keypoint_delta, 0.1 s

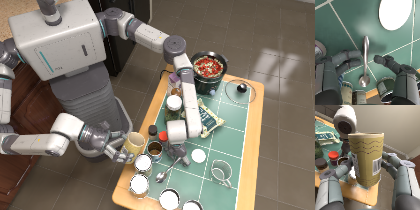R -91 749 290, 91 37 -20, -5 -38 -92, 55, tips 0 -37 145, 12 35 146, -12 34 146. L 104 979 327, 11 98 -16, 70 -19 -69, 26, tips 0 22 130, 12 -21 130, -12 -21 130. Camera 999, 1 84 54, 100 -1 0

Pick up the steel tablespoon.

R500500500500496487501507514t500520495i500483497m500483497 L499514502503499495497501501t500500499i500499500m500500500
